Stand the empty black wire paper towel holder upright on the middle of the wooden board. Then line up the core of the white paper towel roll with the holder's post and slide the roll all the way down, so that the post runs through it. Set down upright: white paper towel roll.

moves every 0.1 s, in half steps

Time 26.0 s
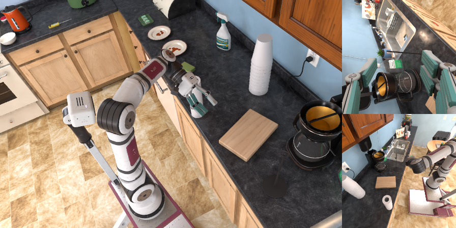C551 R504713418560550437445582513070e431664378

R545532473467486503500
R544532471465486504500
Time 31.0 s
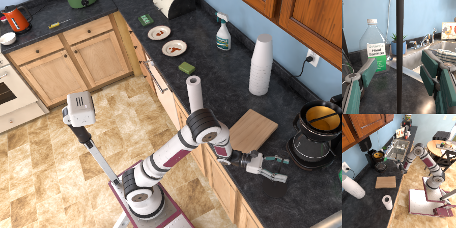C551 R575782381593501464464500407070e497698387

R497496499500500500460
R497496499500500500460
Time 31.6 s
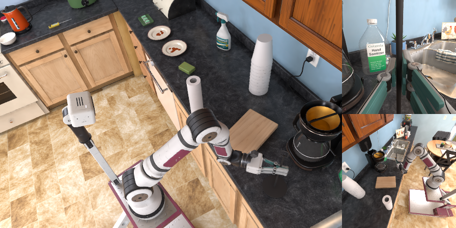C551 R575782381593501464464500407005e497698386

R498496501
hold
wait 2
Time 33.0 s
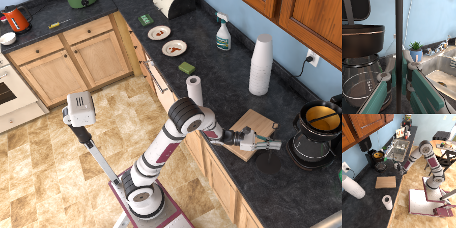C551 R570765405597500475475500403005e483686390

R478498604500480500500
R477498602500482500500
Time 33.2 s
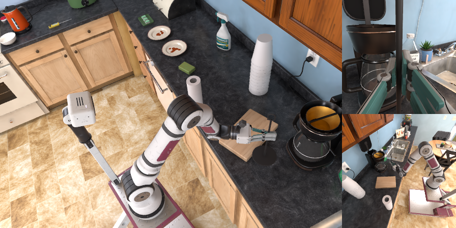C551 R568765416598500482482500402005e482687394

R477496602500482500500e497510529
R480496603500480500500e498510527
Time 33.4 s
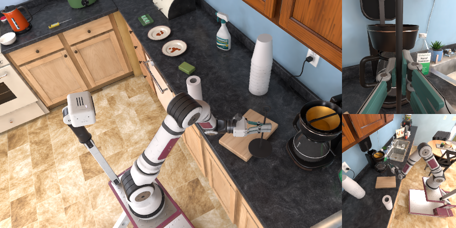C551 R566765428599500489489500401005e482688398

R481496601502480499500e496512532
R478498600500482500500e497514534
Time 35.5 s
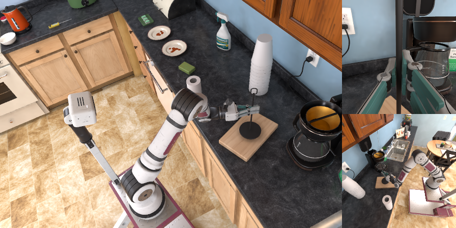C551 R560772458600500501501500400005e484698412

R492502497
R492506497
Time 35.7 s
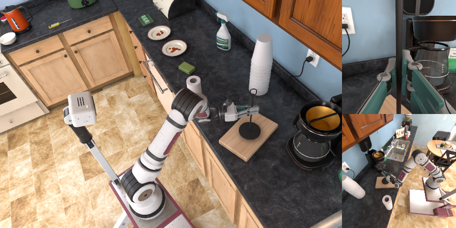C551 R559773457600500501501500400005e484698412

R497508497
R499508498
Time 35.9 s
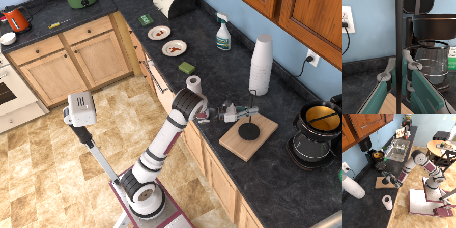C551 R559774457600500501501500400005e484699413

R499506498
R497506499
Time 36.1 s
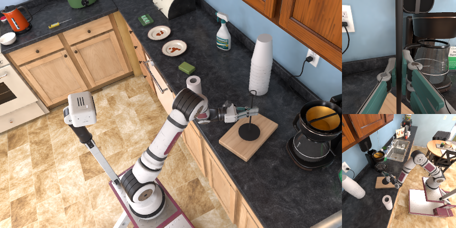C551 R559775457600500501501500400005e485699413

R499496498
hold
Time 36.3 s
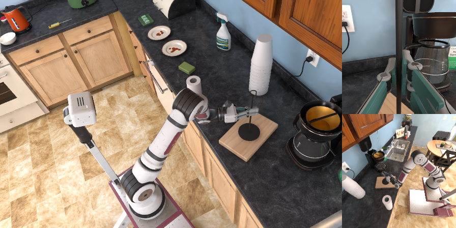C551 R559775457600500501501500400006e484699413

hold
hold
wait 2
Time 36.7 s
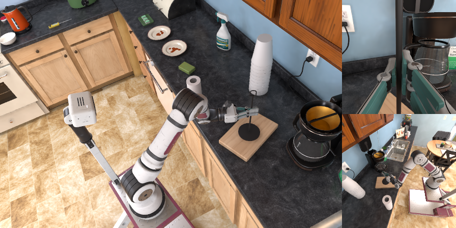C551 R559775457600500501501500400005e484699413

R497496499500500500540
R496496500500500500540
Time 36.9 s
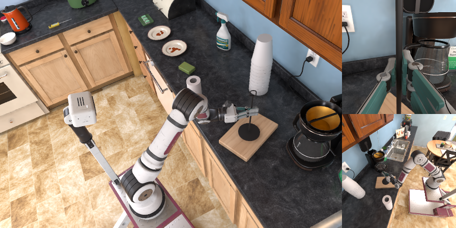C551 R559775457600500501501500400013e484699413

R496496500500500500540
R493496499500500500540
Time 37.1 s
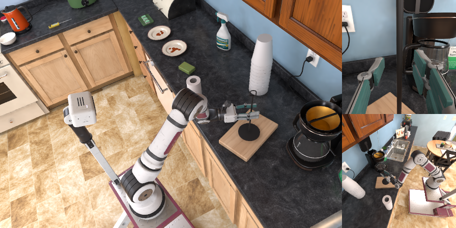C551 R559774457600500501501500400052e484699413

R484498498500500500540
R469498498500500500540
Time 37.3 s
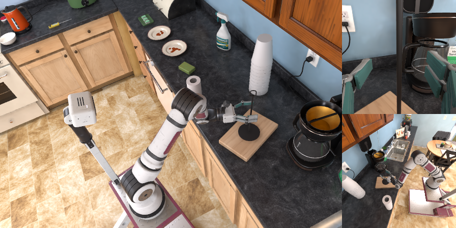C551 R556775457600500501501500400097e484699414

R443498497500500500531
R419498498
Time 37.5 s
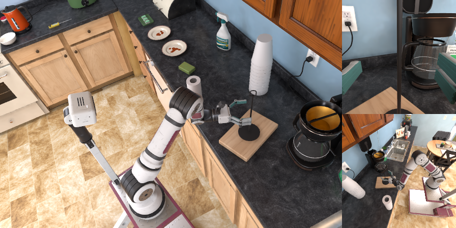C551 R549775457600500501501500400116e482697415

R402500499502498499500
R394500500502496499500e473492520
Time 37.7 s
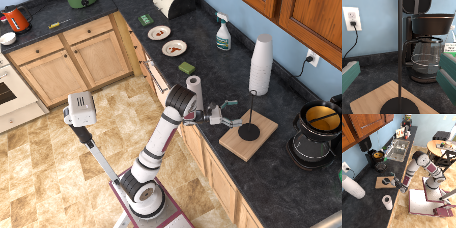C551 R538775458600500502502501400115e478696417

R390502502500492500500
R391504503500488500500
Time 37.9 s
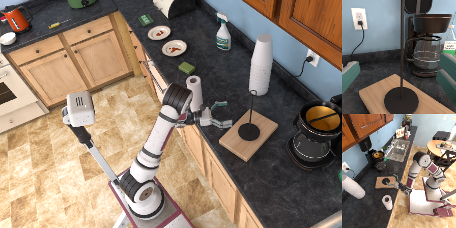C551 R526775458600500506506500400115e475695419

R392508510500486500500
R391508514500484500500e431496548
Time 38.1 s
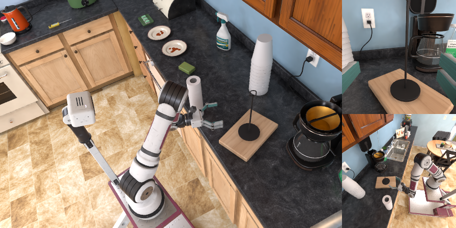C551 R515777459599500512512500401115e471695422

R391510519500482500500e401492558
R393512524500484500500e402498555
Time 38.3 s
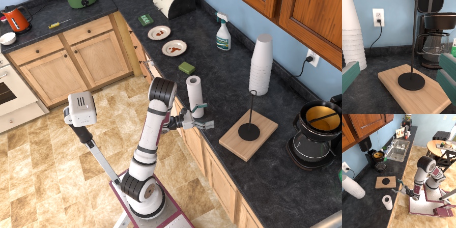C551 R503778462598500519519500402115e461694428

R394512531500484500500e408506550
R397516538500484500500e409512548
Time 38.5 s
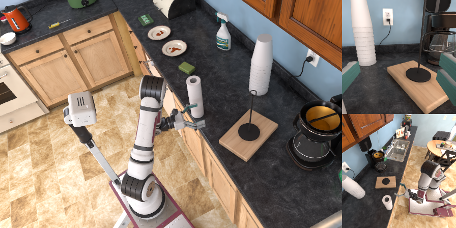C551 R492780466597500525525500403115e451694433

R402516546500484500500e416520543
R410520554500484500500e423522538
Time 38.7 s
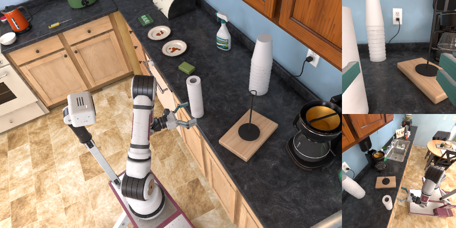C551 R481782471595500531531500405115e442696438

R418524564500484500500e426524535
R426524573500484500500
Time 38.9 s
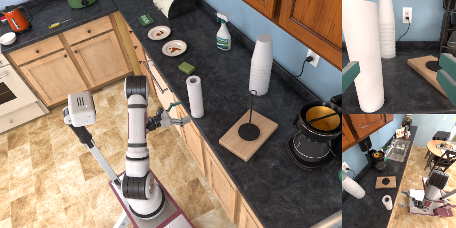C551 R472785479593500537537500407115e433699442

R449524577500488500500
R471524577500492500500
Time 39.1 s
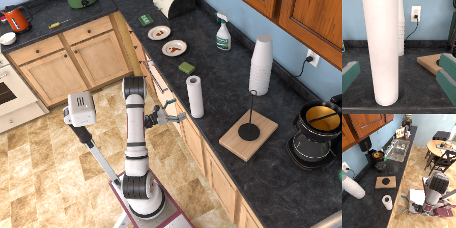C551 R468788488592499540540500408115e430702445

R497518562
R516514545
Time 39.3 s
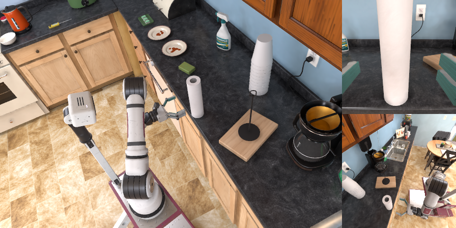C551 R468790494591499541541500409115e429706448

R524508527
R518502512
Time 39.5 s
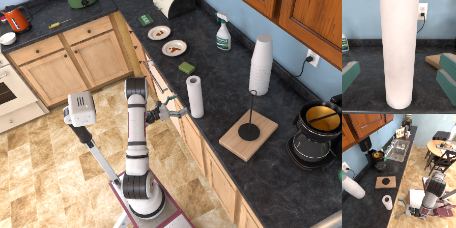C551 R470791497591499541541500409115e430708449

R510498503
hold
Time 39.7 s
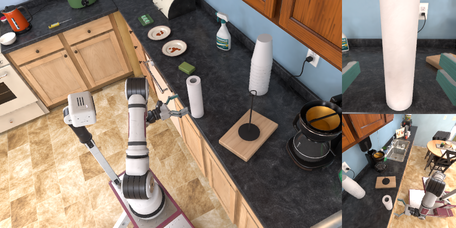C551 R471791497591499541541500409115e431708449

hold
hold
R509498501
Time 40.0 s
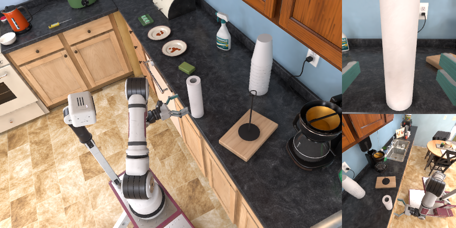C551 R471791497591500541541500409115e431708449

R517498504
R532498511
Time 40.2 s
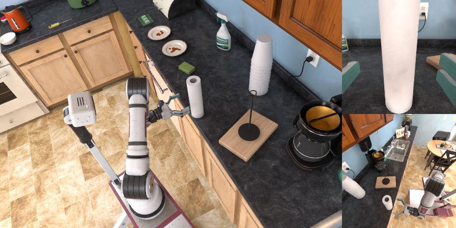C551 R474792498591500541541500409115e432708449

R546498518
R558500521
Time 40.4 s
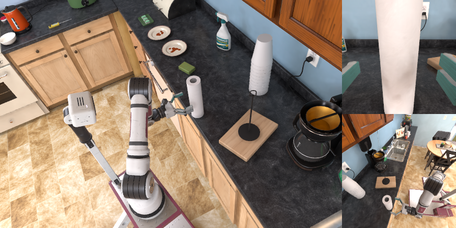C551 R479792501591500541541500409115e434708449

R560500525501498502500
R552498522
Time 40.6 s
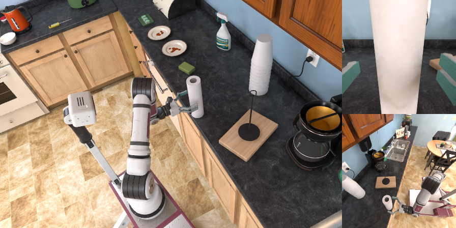C551 R486792504591500541541500409115e437709449

R543496515e528504499
R528496510
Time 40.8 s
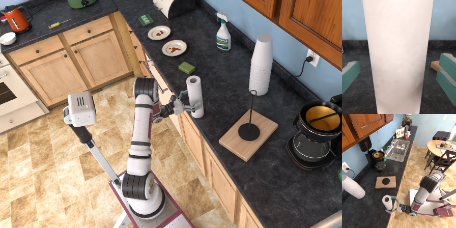C551 R490792505591500541541500409115e440710449

R518496506
R507496501
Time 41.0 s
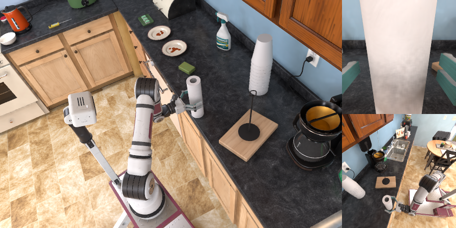C551 R491792506591500542542500409115e441710449

hold
hold
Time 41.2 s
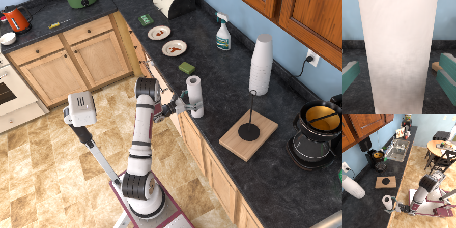C551 R491792506591500542542500409115e441710449

R499498498500500500460
R499496498500500500460
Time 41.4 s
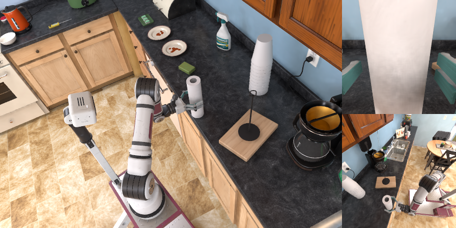C551 R491792506591500542542500409102e441710449

R499496498500500500460
R500496496500500500461
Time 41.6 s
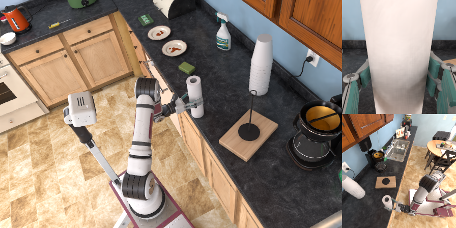C551 R491792506591500542542500409071e441710449

hold
hold
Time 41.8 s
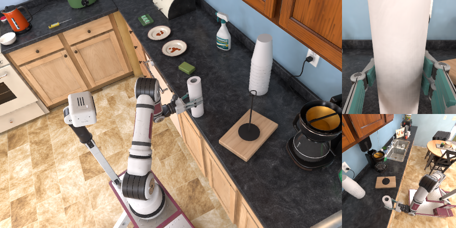C551 R491792506591500542542500409057e441710449

hold
hold
hold
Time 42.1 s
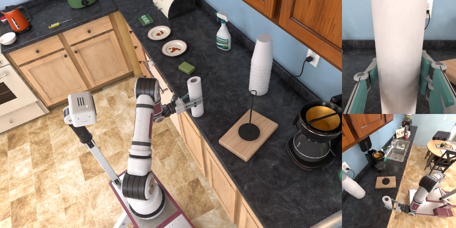C551 R491792506591500542542500409054e441710449

R499486498
R499470498
